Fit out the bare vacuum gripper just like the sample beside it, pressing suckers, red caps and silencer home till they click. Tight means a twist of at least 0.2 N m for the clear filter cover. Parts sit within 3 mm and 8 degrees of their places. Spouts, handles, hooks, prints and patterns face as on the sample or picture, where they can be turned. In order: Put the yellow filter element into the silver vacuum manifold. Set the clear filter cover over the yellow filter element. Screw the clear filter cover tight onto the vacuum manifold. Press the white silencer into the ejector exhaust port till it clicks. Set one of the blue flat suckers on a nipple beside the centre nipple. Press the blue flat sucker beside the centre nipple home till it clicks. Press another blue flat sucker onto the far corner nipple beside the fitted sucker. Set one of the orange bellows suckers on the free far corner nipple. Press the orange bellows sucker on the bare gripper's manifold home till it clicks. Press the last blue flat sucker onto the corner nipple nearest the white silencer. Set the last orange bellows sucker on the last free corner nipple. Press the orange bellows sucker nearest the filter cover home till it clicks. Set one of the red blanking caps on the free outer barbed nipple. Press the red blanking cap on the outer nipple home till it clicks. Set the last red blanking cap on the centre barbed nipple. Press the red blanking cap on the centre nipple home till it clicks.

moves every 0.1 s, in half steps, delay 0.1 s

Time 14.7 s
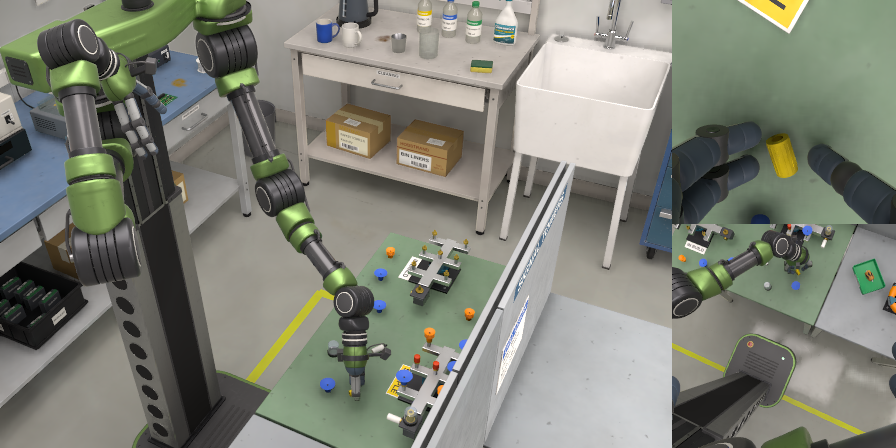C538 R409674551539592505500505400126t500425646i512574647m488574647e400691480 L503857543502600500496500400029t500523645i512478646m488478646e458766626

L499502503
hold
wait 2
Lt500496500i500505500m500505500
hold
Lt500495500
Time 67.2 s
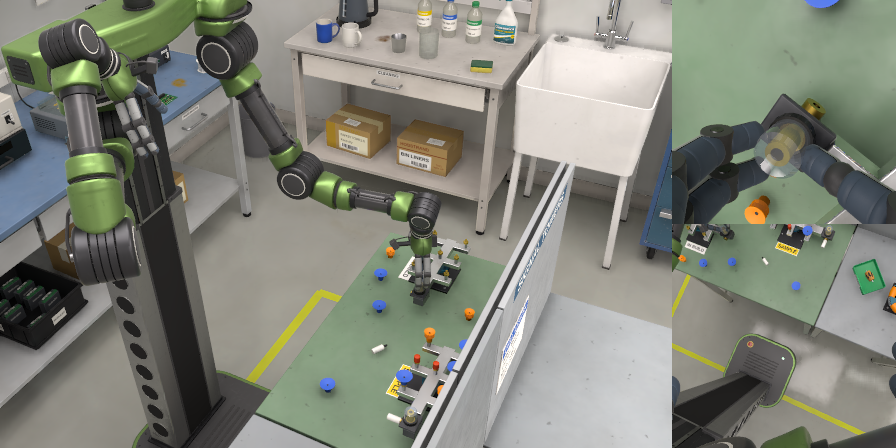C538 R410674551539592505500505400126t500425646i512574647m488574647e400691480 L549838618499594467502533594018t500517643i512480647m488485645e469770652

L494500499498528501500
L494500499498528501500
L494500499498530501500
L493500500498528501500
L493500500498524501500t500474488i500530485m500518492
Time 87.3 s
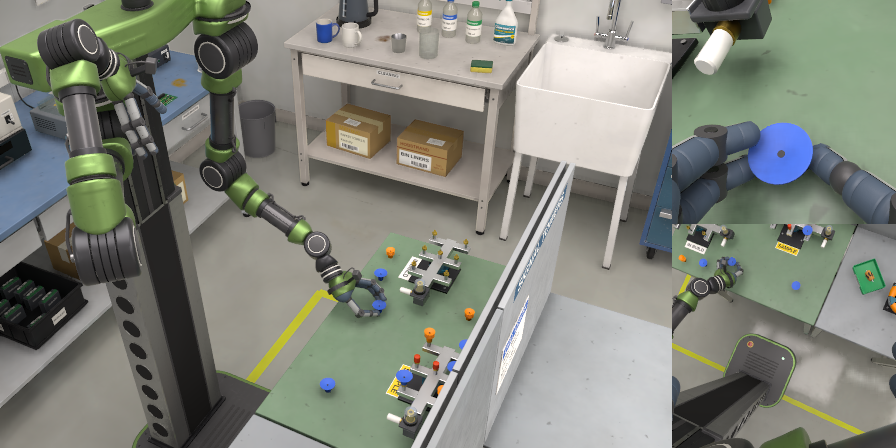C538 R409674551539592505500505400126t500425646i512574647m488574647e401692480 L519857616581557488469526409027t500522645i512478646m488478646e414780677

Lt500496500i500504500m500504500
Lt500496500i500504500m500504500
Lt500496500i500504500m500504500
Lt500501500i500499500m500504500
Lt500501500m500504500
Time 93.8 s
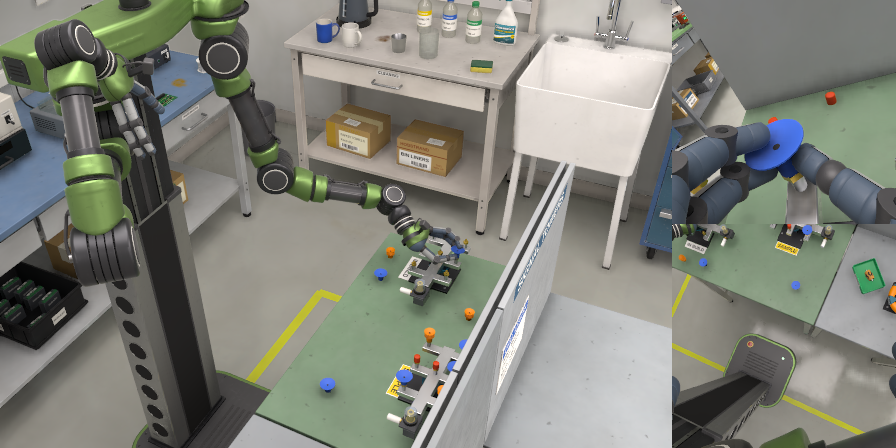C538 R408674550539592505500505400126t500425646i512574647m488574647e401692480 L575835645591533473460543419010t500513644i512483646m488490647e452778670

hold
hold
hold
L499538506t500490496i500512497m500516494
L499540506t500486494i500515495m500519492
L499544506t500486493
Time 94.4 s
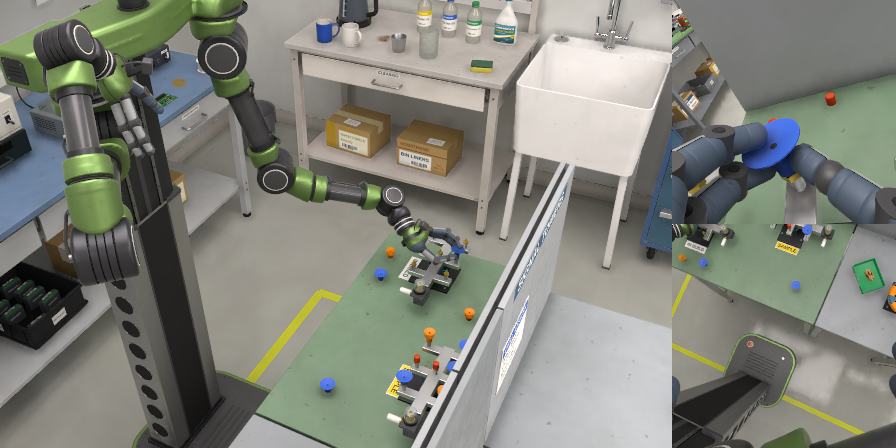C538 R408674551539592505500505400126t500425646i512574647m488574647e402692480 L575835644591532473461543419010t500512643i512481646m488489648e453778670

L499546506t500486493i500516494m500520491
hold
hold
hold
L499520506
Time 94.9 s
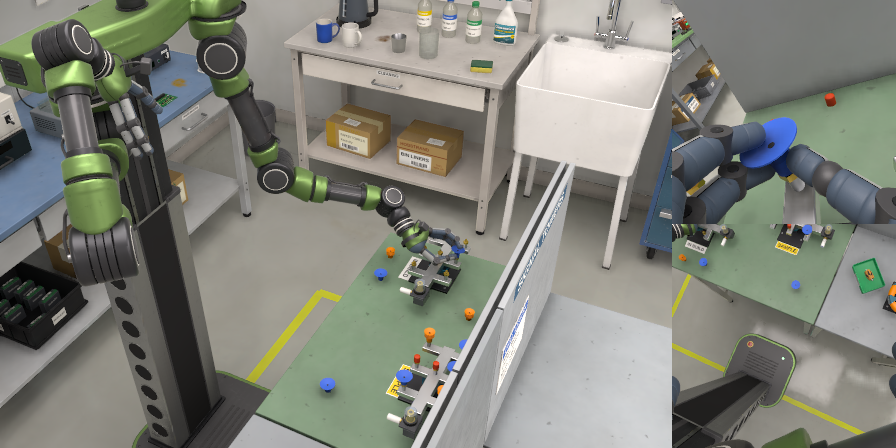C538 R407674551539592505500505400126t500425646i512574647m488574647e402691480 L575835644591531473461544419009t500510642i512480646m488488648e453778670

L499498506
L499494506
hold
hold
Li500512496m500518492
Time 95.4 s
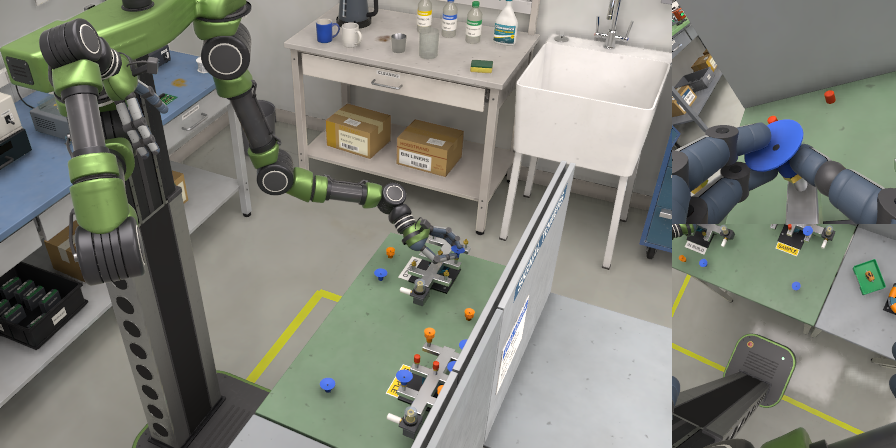C538 R410674551539592505500505400126t500425646i512574647m488574647e401692480 L575834645590535473460542419008t500512643i512484646m488490647e451779670

hold
hold
L499500503500500500500
hold
hold
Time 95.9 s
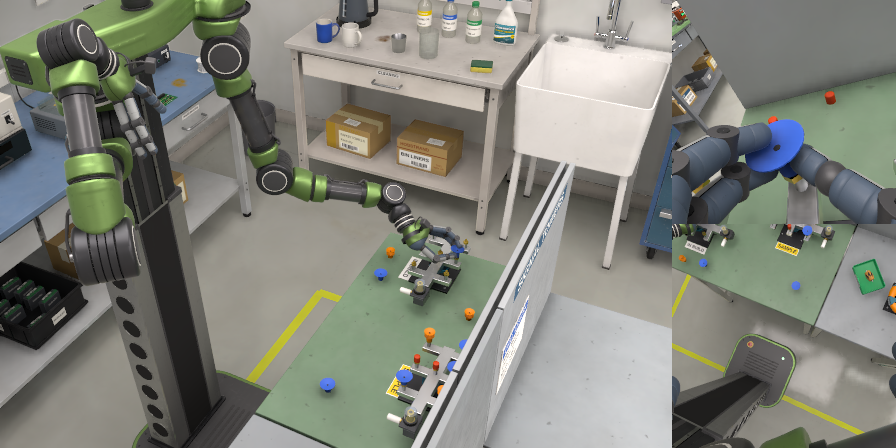C538 R410674551539592505500505400126t500425646i512574647m488574647e400692480 L575834645590535473460542419008t500512643i512484646m488490647e451779670

Lt500484493
hold
Lt500489496i500507498m500513495
Lt500497499i500502499m500504498
Lt500502500i500499500m500500499
Lt500503500i500497500m500498500
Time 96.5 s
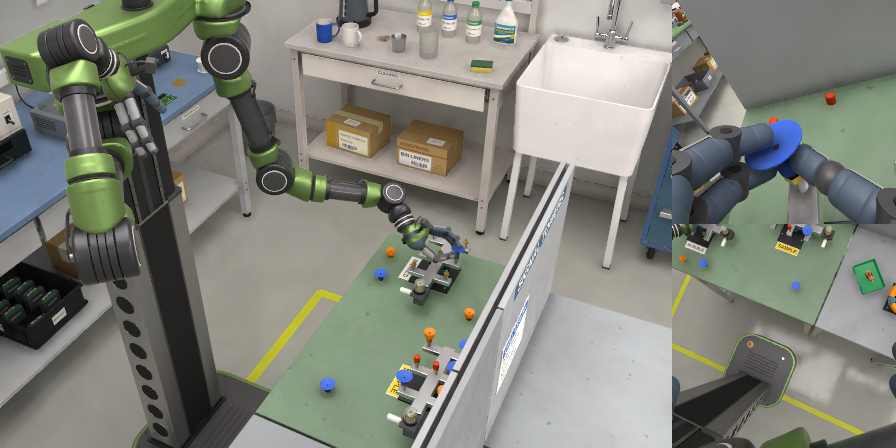C538 R409674551539592505500505400126t500425646i512574647m488574647e400691480 L575834645590534473460542419008t500512643i512485646m488489648e450779670

Lt500503500i500496500m500497500
Lt500504500i500495500m500495500
Lt500516502i500485501m500480499
Lt500521502i500477501m500479499
Lt500516502i500484501m500483499
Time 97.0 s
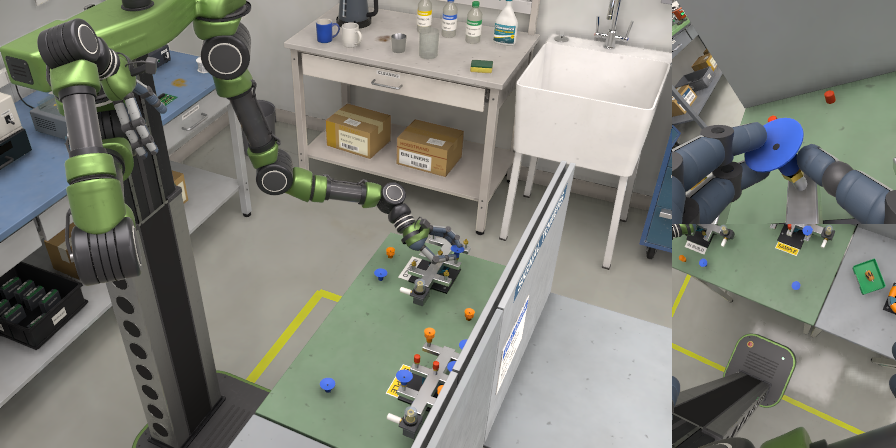C538 R410674551539592505500505400126t500425646i512574647m488574647e400692480 L575834645590535473460542419021t500519644i512479646m488482648e450779670

Li500494500
Lm500497500
hold
L497496502
L489480505
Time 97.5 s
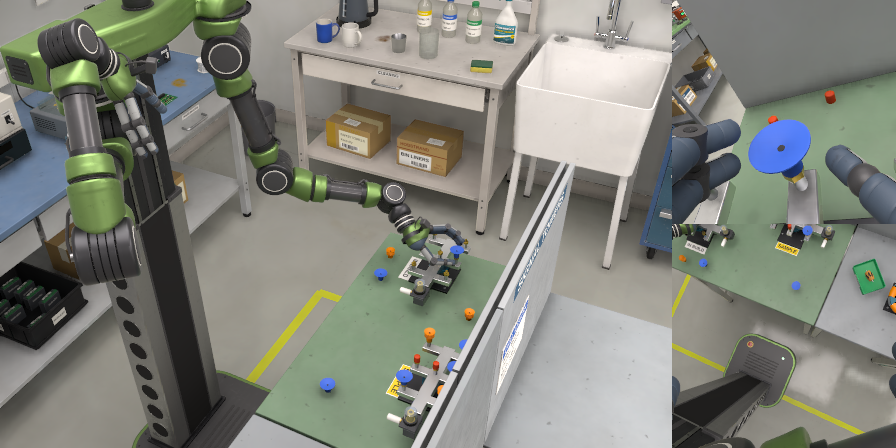C538 R410674551539592505500505400126t500425646i512574647m488574647e400691480 L575834645590535473460542419052t500535646i512465647m488466647e450779670

L481466507499498506500
L480456506498490520500
L488456503497482537500
L497464499497474556500
L507474496497468566500
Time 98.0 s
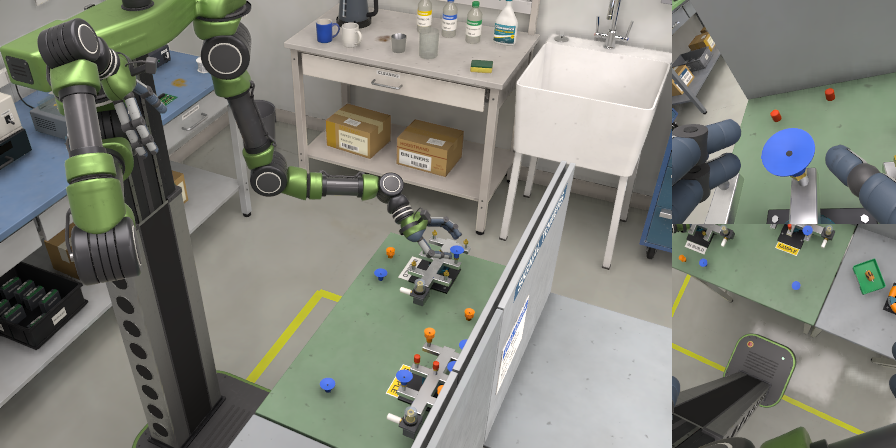C538 R409674551539592505500505400126t500425646i512574647m488574647e400691480 L572827645585549479460534415052t500535646i512465647m488466647e447779669

L511480495496464573500
L514484496498462575500
L515486498497462578500
L514486496497462578500
L512486497496462576500
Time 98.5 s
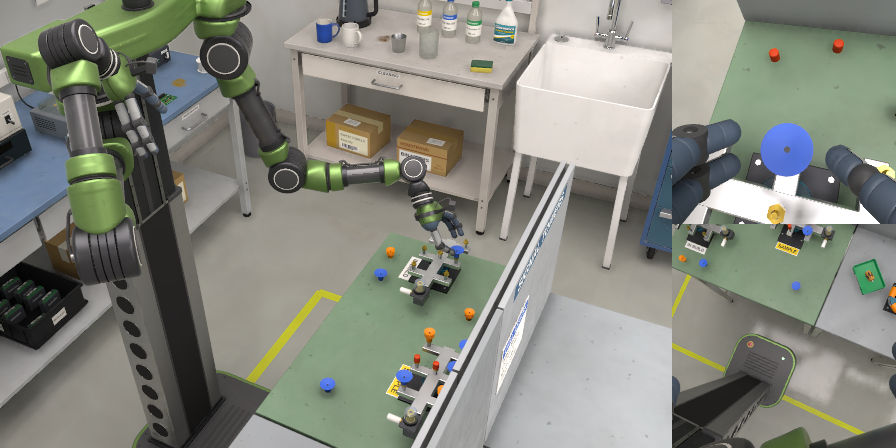C538 R410674551539592505500505400126t500425646i512574647m488574647e400692480 L575825645552585496471513405052t500535646i512465647m488466647e464774667

L514488496496462576500
L517490497496462576500
L517492497497466570500
L511492498499476550500
hold
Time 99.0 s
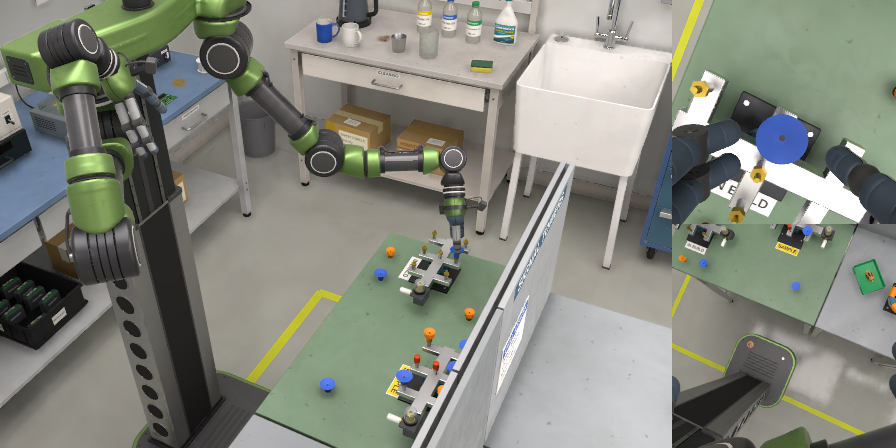C538 R410674551539592505500505400126t500425646i512574647m488574647e400691480 L577824644508600500490501400052t500535646i512465647m488466647e485762666

hold
hold
hold
Lt500499500m500501500
L500500500t500495500i500505500m500505500
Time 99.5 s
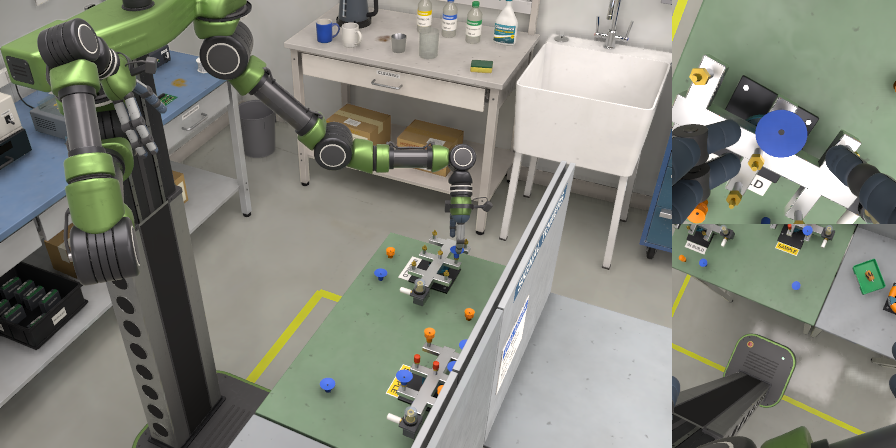C538 R409674551539592505500505400126t500425646i512574647m488574647e400691480 L577823644501600500494500400052t500535646i512465647m488466647e492757666

hold
Lt500495500i500505500m500505500
Lt500495500i500505500m500506500
Lt500495500i500505500m500506500
Lt500495500i500505500m500506500
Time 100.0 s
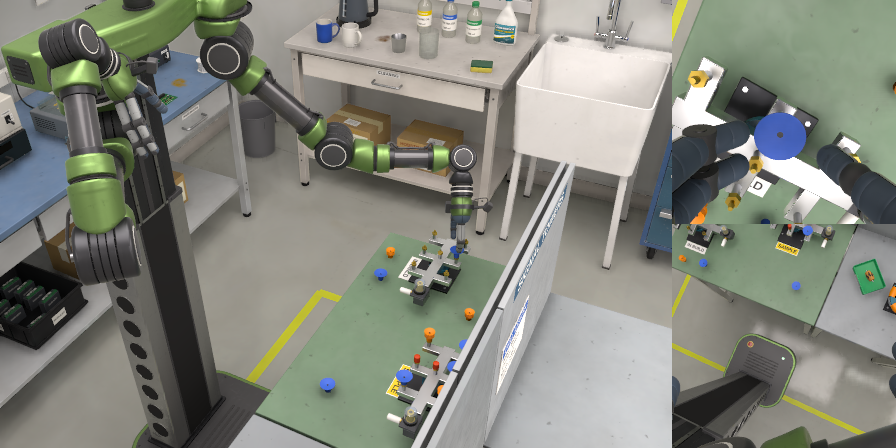C538 R410674551539592505500505400126t500425646i512574647m488574647e400691480 L577824644501600500494500400038t500527646i512472647m488473647e492757666

Lt500495500i500505500m500506500
Lt500495500i500505500m500506500
Lt500495500i500505500m500506500
Lt500495500i500505500m500506500
Lt500495500i500505500m500506500
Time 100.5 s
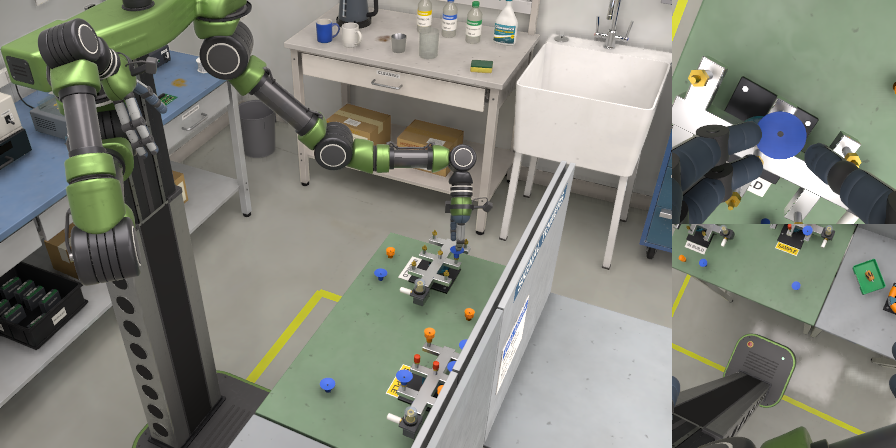C538 R410674551539592505500505400126t500425646i512574647m488574647e400691480 L577824644501600500494500400024t500521646i512478647m488481647e492757666

Lt500495500i500505500m500506500
Lt500495500i500505500m500506500
Lt500495500i500505500m500506500
Lt500495500i500505500m500506500
Lt500495500i500505500m500506500
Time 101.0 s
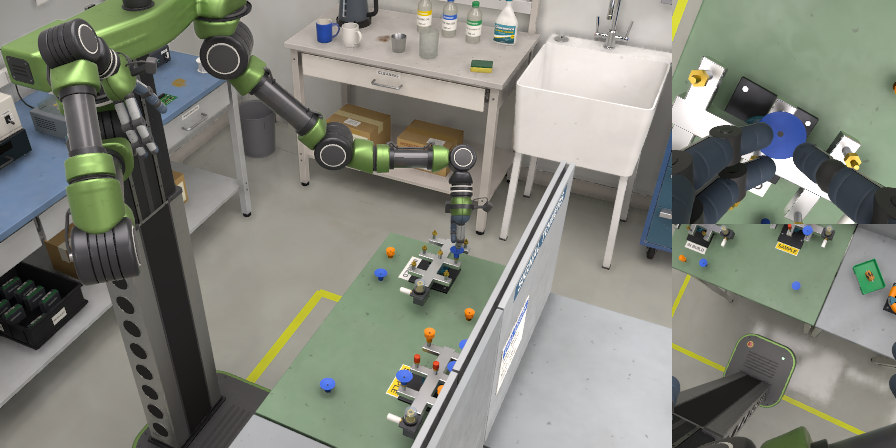C538 R410674551539592505500505400126t500425646i512574647m488574647e400691480 L577824644501600500494500400008t500513646i512486647m488490647e492757666

Lt500495500i500505500m500506500
Lt500495500i500505500
Lt500495500i500505500
Li500505500
Lt500496498i500503499m500504498
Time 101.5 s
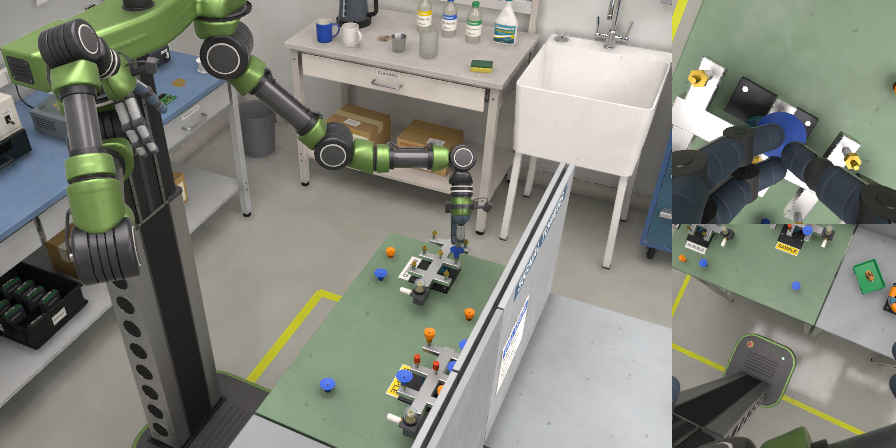C538 R410674551539592505500505400126t500425646i512574647m488574647e400691480 L577824644501600500494500400000t500506646i512493647m488495647e492757666

Lt500488494i500509496m500510495
Lt500483490i500513493m500514492
Lt500476485i500519490m500520489
L498502501498500501500t500483490i500513493m500515492
L497512502t500491495i500507497m500509496
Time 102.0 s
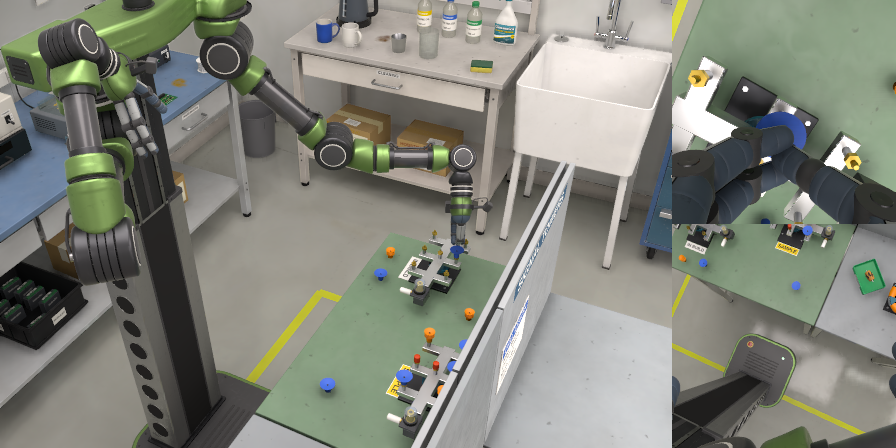C538 R410674551539592505500505400126t500425646i512574647m488574647e400691480 L577824644501600500494500400000t500501643i512497645m488498645e492757666

L497522502t500498499i500501500m500503499
L497528502t500503501i500497501m500499500
L498526501
L499524503500500500500
L498520501
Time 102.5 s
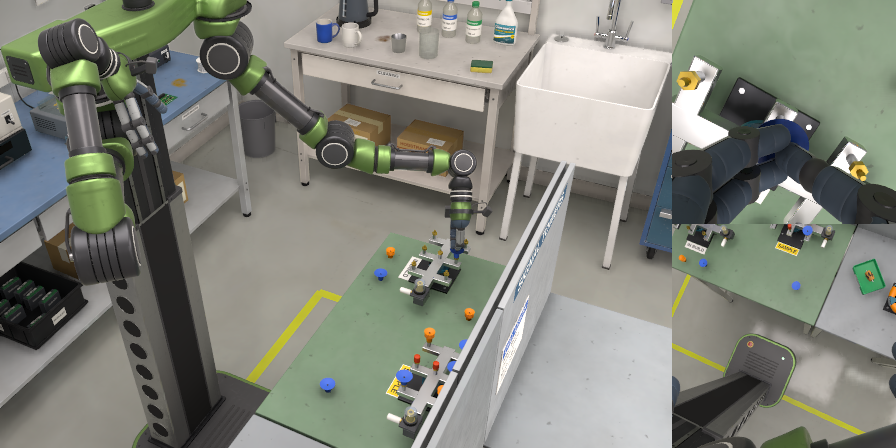C538 R410674551539592505500505400126t500425646i512574647m488574647e400691480 L577828644500600500494500400000t500504644i512495645m488497646e493755666

L497520502
L497524502t500488494i500508496m500509496
L497528502t500478486i500517491m500518491
L497530502t500474482i500521489m500522488
L498530501
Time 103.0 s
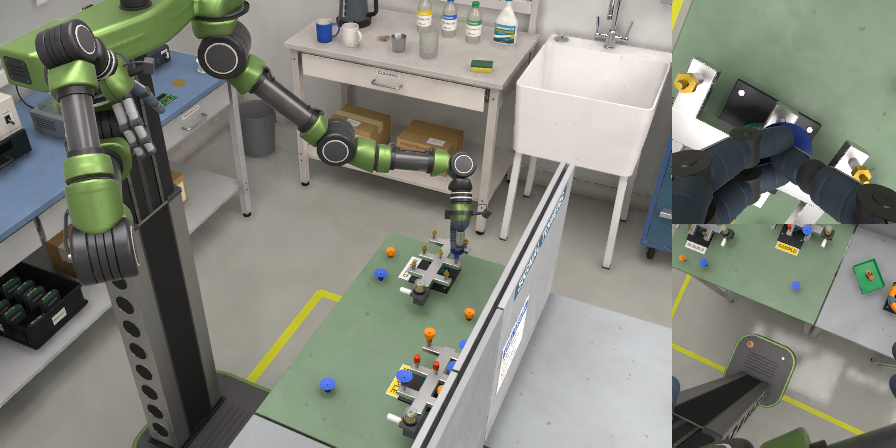C538 R409674551539592505500505400126t500425646i512574647m488574647e400692480 L577829644500600500494500400000t500500642i512497644m488499644e494754666

L497530499t500478485m500519490
Lm500518491
hold
hold
Lt500480487
hold
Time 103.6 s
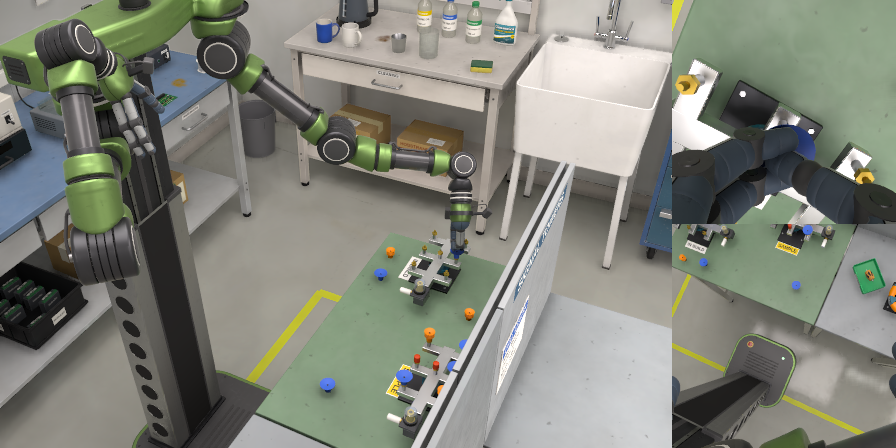C538 R408674551539592505500505400126t500425646i512574647m488574647e401692480 L577830644501600500494500400000t500498640i512500642m488502642e495753666

hold
L496520498
L496506498
L496490498
L496474498
L494460499t500480486
L494454502
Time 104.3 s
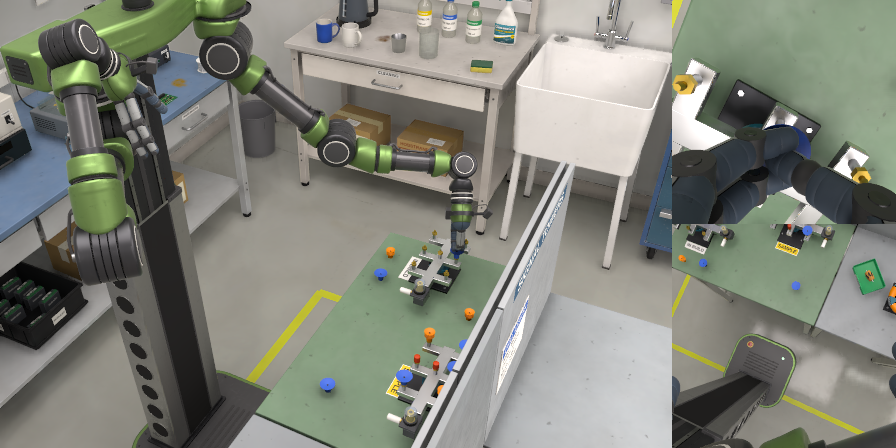C538 R410674551539592505500505400126t500425646i512574647m488574647e401692480 L577829643500600500494500400000t500498641i512500643m488503643e494755665

L490464504
hold
hold
L501498502
Lt500482488i500514492m500515491
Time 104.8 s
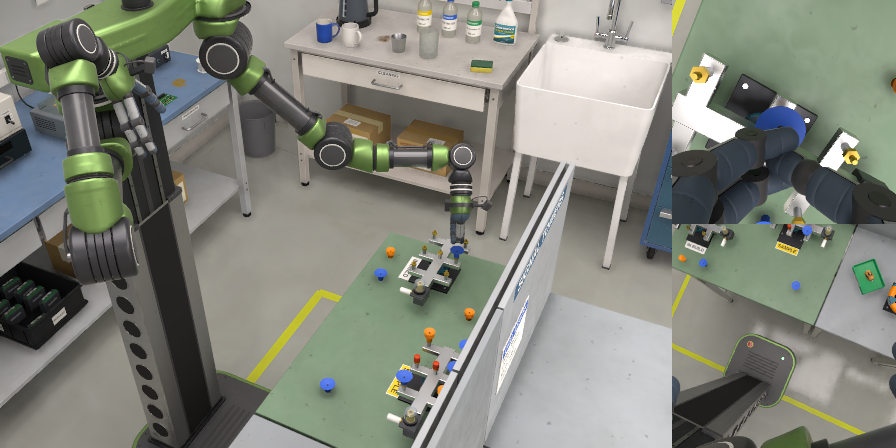C538 R409674551539592505500505400126t500425646i512574647m488574647e400691480 L576823644500600500494500400000t500498641i512500643m488503643e492757666

Lt500487492i500509495m500510495
Lt500493496i500505498m500505498
Lt500499499i500500501m500500501
Lt500505502i500496502m500495502
L497496502t500505502i500495502m500495502
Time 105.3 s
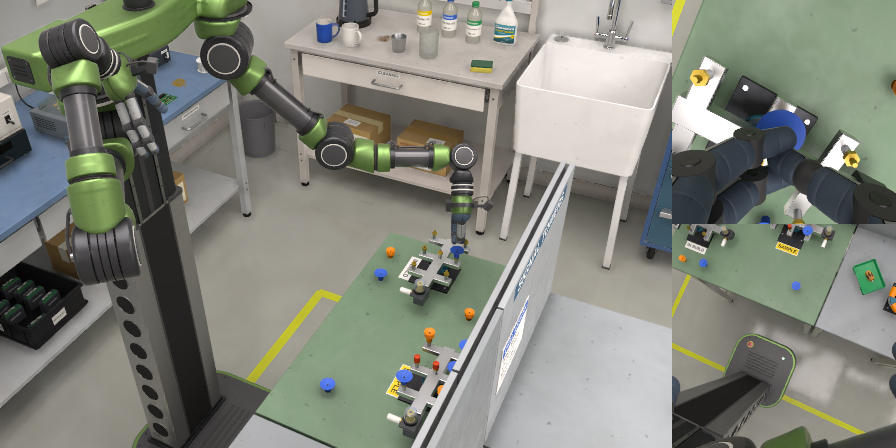C538 R410674551539592505500505400126t500425646i512574647m488574647e400691480 L577823644500600500494500400000t500500642i512498645m488501645e492756666

L497498502
Lt500504501i500496501
Lt500505501i500496501m500496501
hold
Lm500495502
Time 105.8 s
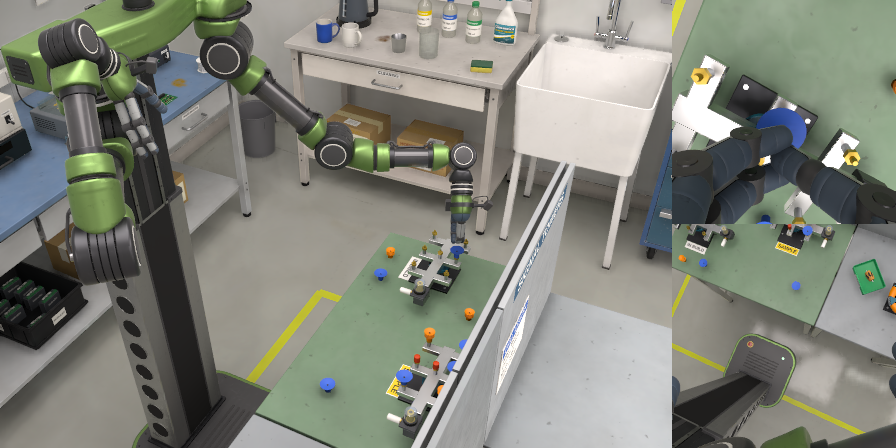C538 R410674551539592505500505400126t500425646i512574647m488574647e400691480 L577823644500600500494500400000t500501642i512496645m488500645e492757666

L494494499t500506502i500495502m500494503
L486482490498504497500t500515503i500487503m500485504
L472470478498506494500t500530504i500475503m500475504
L450470458497512488500t500536502i500471501m500463503
L429480440495514484500t500526500m500472500
L412496423494518480500t500513499m500483499
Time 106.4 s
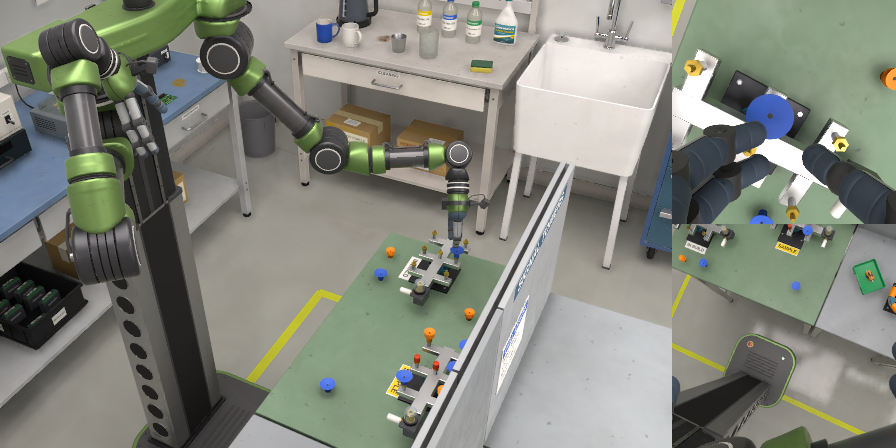C538 R410674551539592505500505400126t500425646i512574647m488574647e400691480 L572819639504600499490499401042t500531645i512472648m488473649e483763664

L401508414493522478500t500503500i500496499m500494498
L396518410493524474500m500499499
L396524410492526472500t500499501m500501500
L397528411491528470500t500499501m500501500
L397530411491530470500
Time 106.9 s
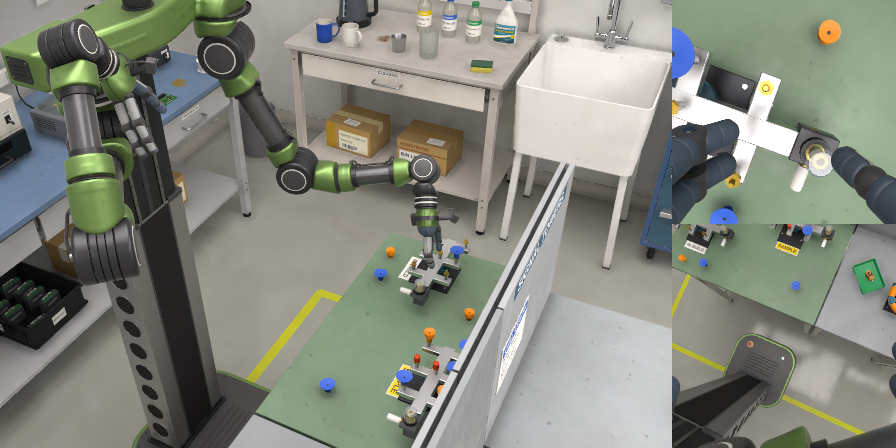C538 R409674551539592505500505400126t500425646i512574647m488574647e400691480 L553821621521598492474498404057t500538645i512464647m488463647e460776661

L397530411490530469500t500499500i500501500m500501499
L397532411490532469500t500499500
L397532411489532467500t500499500m500501500
L398532413489532467500t500499500m500501500
L398532413489532467500t500499500
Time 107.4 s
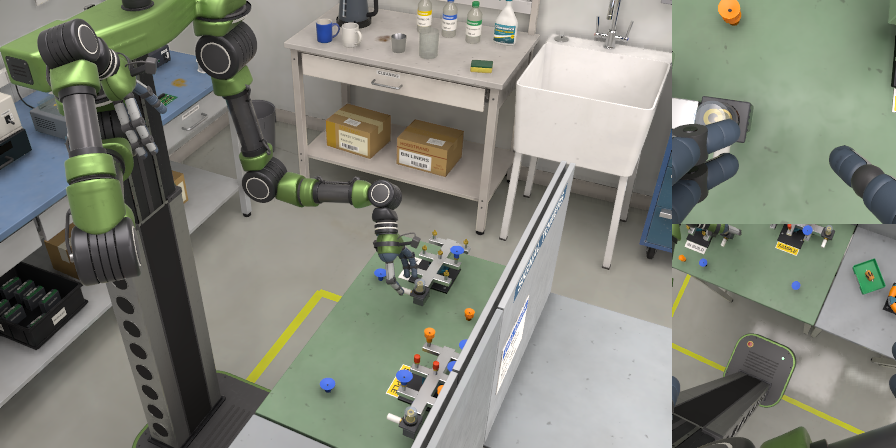C538 R409674551539592505500505400126t500425646i512574647m488574647e400691480 L533827602539590480453501412055t500537645i512465647m488465647e438780664

L398532413490532466500
L398532413490532466500
L398532413489532467500
L398532413490532469500
L398532413490530469500
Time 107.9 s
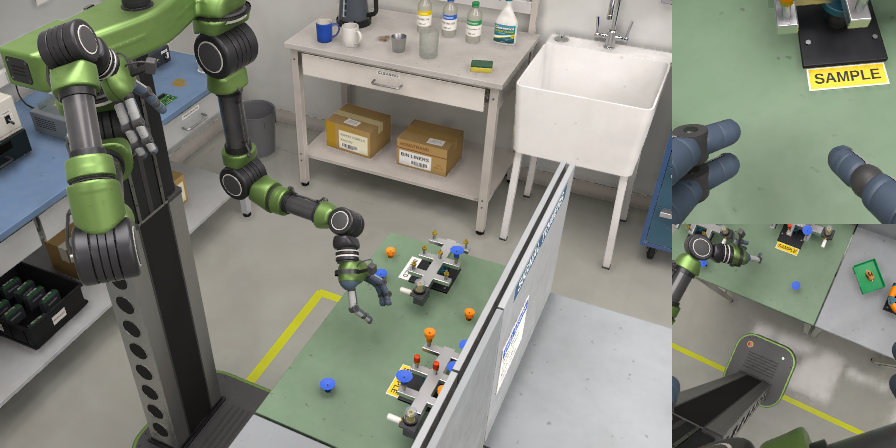C538 R409674551539592505500505400126t500425646i512574647m488574647e400692480 L513834583553577464436509424054t500536645i512465647m488465647e426781670

L400532412491530470500
L400532412491528470500
L403534414491526475500
L407536417492524476500
L417534425493520481500
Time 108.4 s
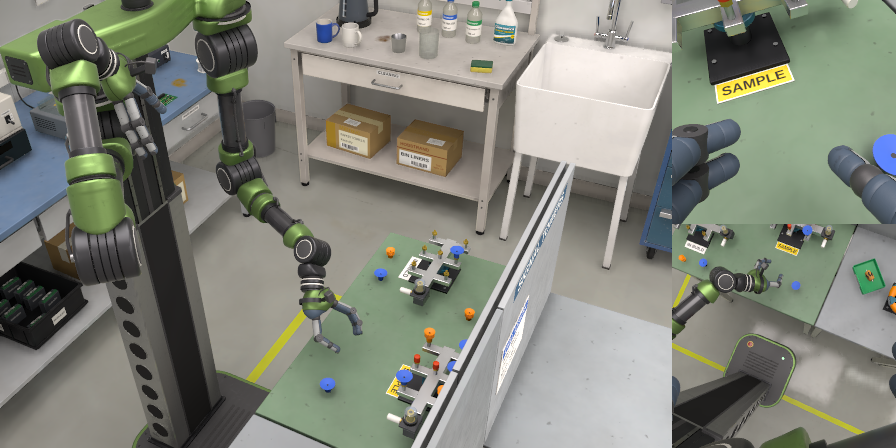C538 R409674551539592505500505400126t500425646i512574647m488574647e401692480 L495840566559564451426519436054t500536645i512465647m488465647e425781673

L430532433495518484500
L447530446495514489500
L463528460496510490500
L478520476
hold
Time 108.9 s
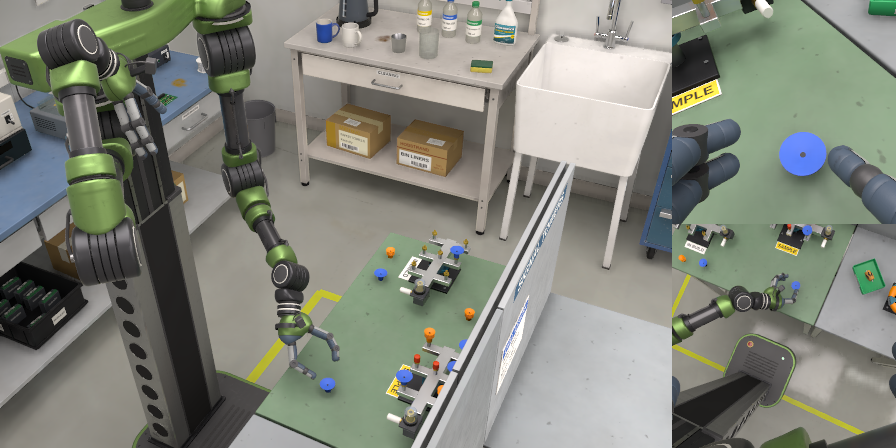C538 R409674551539592505500505400126t500425646i512574647m488574647e401692480 L481847551560555442421526444054t500536645i512465647m488465647e429781668

hold
hold
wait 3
L501500502
L502500503
L502500503
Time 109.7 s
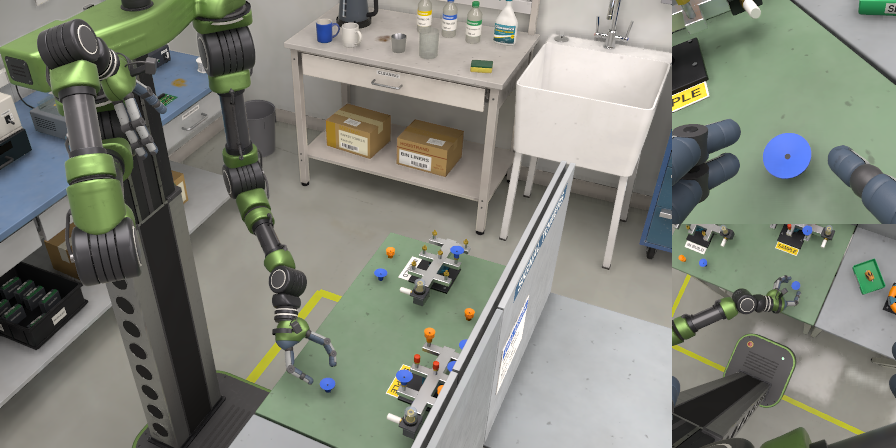C538 R409674551539592505500505400126t500425646i512574647m488574647e401692480 L481848550560555441421526444054t500536645i512465647m488465647e429781667

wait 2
L501500502
L503512498
L506524494
L511538491
L512544490
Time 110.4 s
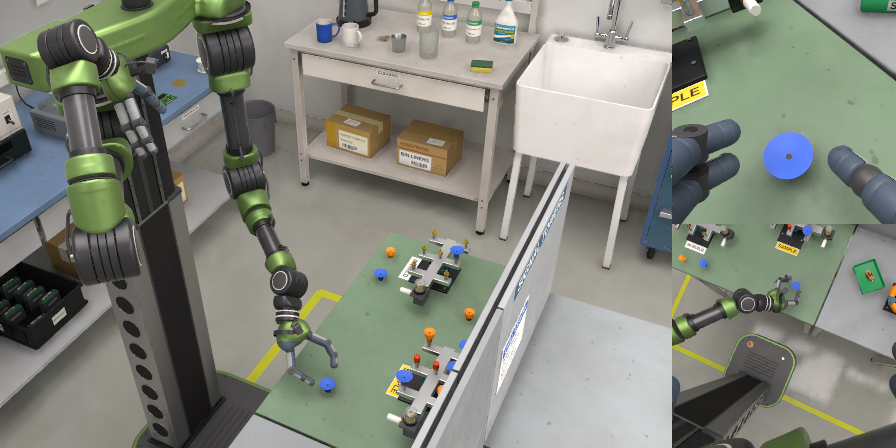C538 R409674551539592505500505400126t500425646i512574647m488574647e401692480 L482850550560555441421526444054t500536645i512465647m488465647e430781664

L511542491
L509532492
L505520497
hold
hold
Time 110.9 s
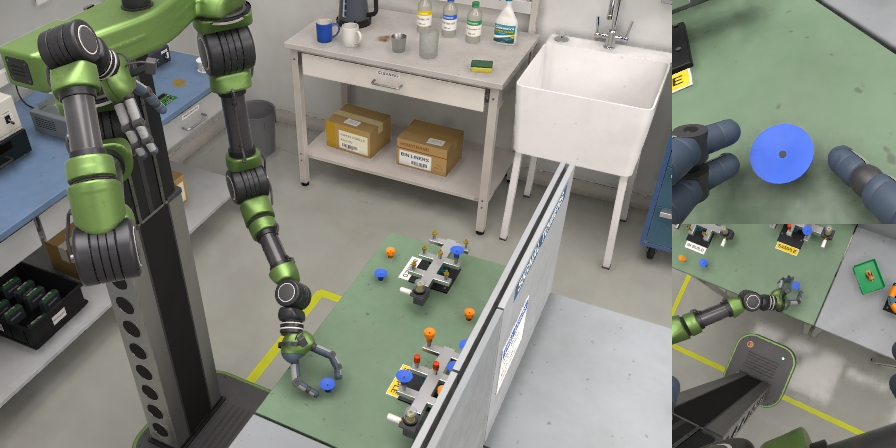C538 R410674551539592505500505400126t500425646i512574647m488574647e401691480 L484857547560555441421526444054t500536645i512465647m488465647e433781659

hold
hold
L498502504500500500500
Lt500500501
hold
hold
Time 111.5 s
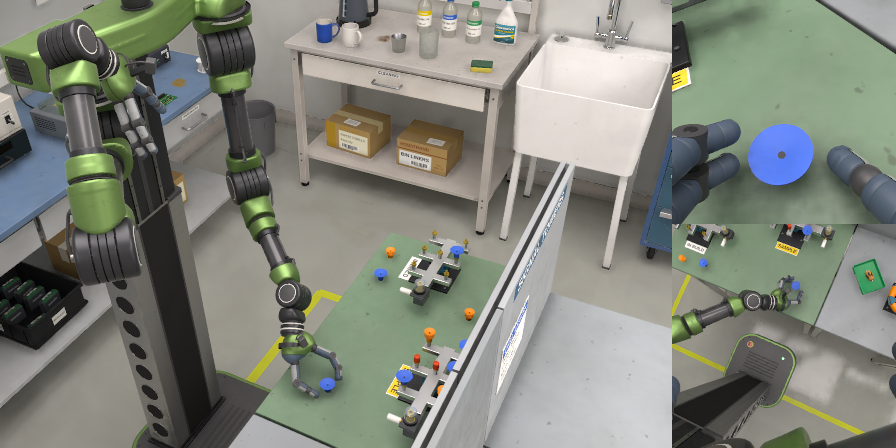C538 R409674551539592505500505400126t500425646i512574647m488574647e401692480 L484857547560554441421526444053t500535646i512465647m488465647e433781659

Lt500495500i500505500m500505500
L500502504
Lt500494500i500506500m500505500
Lt500495500i500506500m500505500
Lt500495500i500506500m500505500
Lt500495500i500506500m500505500
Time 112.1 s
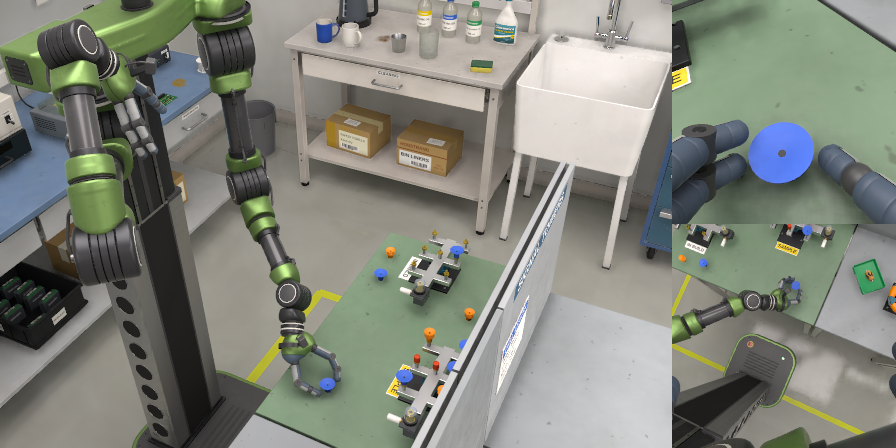C538 R409674551539592505500505400126t500425646i512574647m488574647e401692480 L484858548560554441421526444042t500529646i512471647m488470647e433781659

Lt500495500i500506500m500506500
Lt500495500i500506500m500505500
Lt500495500i500506500m500505500
Lt500495500i500506500m500506500
Lt500495500i500506500m500505500
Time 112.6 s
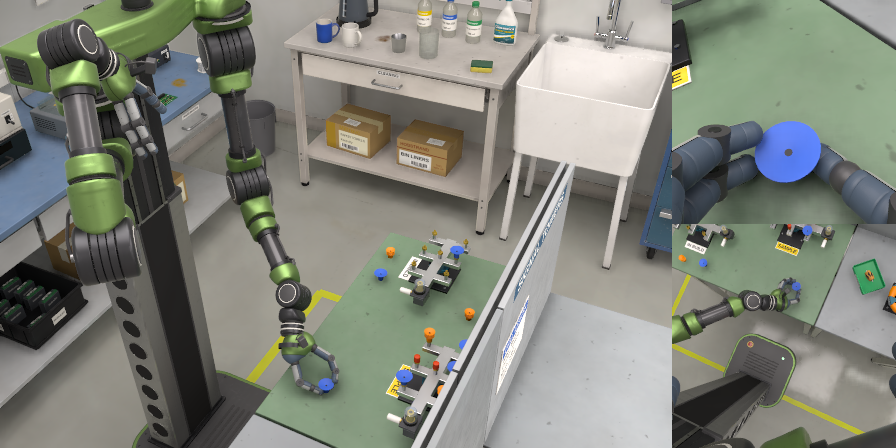C538 R409674551539592505500505400126t500425646i512574647m488574647e401691480 L484858548560555441421526444025t500521646i512480647m488478647e433781659

Lt500499500i500501500m500506500
Lm500506500
Lm500506500
Li500501499m500506500
Lm500506500
